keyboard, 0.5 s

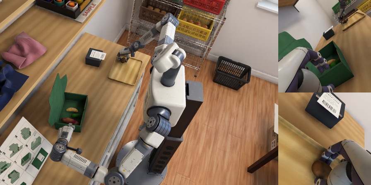R 95 1492 1454, 1 100 0, -97 1 26, 33, tips 15 20 124, 24 69 126, 6 68 126, -10 40 65, -21 39 58. L -195 1386 705, 3 90 44, -7 44 -90, 34, tips 15 -22 124, 23 -71 125, 6 -72 126, -10 -40 66, -21 -39 59. Base. Camera 2366, 12 79 60, 99 -15 0

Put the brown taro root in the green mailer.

R> r21 q1 x16 thumb 0 2 0 index -1 -3 -1 middle 0 -2 -1 ring 0 0 -4 little 0 0 -3 L> x1
